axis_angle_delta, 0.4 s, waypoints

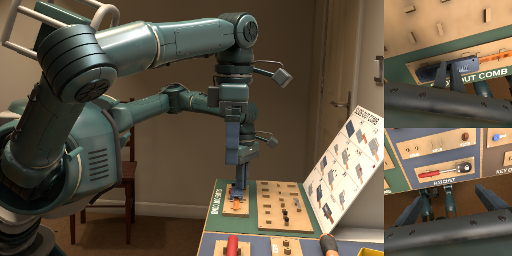R 414 -202 251, 0 0 -100, 0 -100 0, 110. L 454 279 41, 0 0 -100, -51 -86 0, 9. Base. Camera 403 -1007 432, -7 98 -18, 100 8 2

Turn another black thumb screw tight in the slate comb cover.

right position: 0.0 0.0 0.0
left position: -0.1 0.0 0.1; rotation: 0.00 0.00 1.00 11.9; gripper: 2.4
base: 0.0 0.0 0.0
